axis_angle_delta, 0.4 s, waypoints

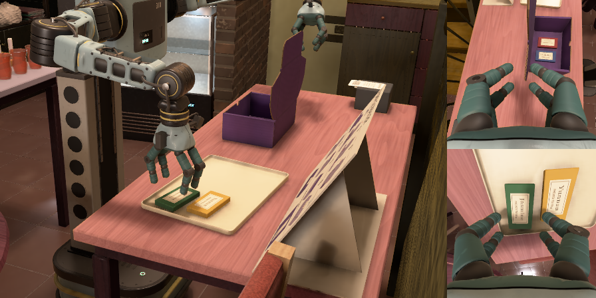R 452 -515 841, 0 0 -100, 97 -23 0, 63, tips 19 -39 131, 19 40 131, -19 40 131, -19 -41 131. L 564 185 1018, 14 -63 -76, -99 -11 -9, 25, tips 19 21 131, 19 -21 131, -19 -21 131, -19 21 131. Base. Camera 924 -1469 1366, -33 86 -39, 93 37 3

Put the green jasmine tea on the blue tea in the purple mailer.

right position: -0.1 1.1 -2.8; rotation: 0.12 0.19 -0.97 0.4; gripper: 5.4; thumb: 0.0 0.3 0.0; index: 0.0 -0.3 0.0; middle: 0.0 -0.3 0.0; ring: 0.0 0.3 0.0
left gripper: 2.6; thumb: 0.0 0.1 0.0; index: 0.0 -0.1 0.0; middle: 0.0 0.0 0.0; ring: 0.0 0.0 0.0
